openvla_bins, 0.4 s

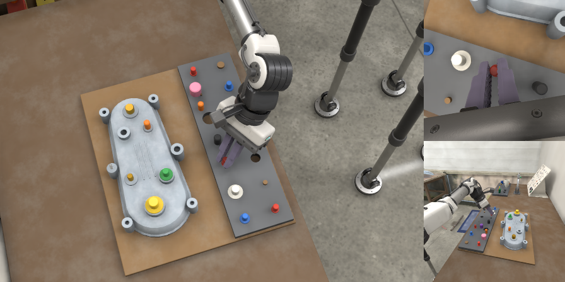R 28 36 1155, -34 71 62, -74 -61 29, 10. Base. Camera 1134, -1 -42 -91

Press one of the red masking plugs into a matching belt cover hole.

99 155 98 127 127 126 1 128 128 128
